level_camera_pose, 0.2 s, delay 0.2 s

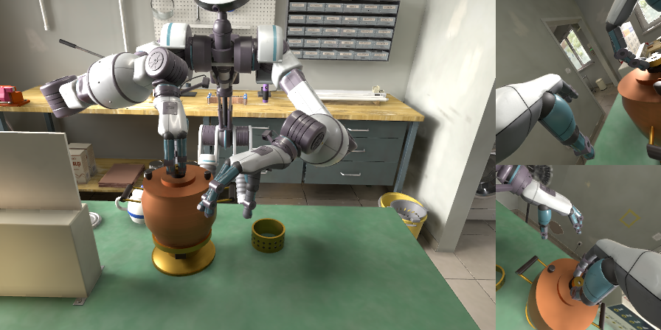R -167 373 767, 0 100 0, 13 0 -99, 22, tips 22 35 153, 30 77 154, 5 76 154. L -32 404 618, -37 87 -33, 63 50 59, 116, tips 21 10 153, 30 -127 155, 6 -126 155. Base. Camera 1482, 1 43 90, 100 -2 0
R458593442500600500513500401022t500500500i500500500m500500500 L492601405463587467563550559116t500500500i500500500m500500500 B500500500

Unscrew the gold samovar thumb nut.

R458593442500600500561500421006t502521494i499487496m501492497
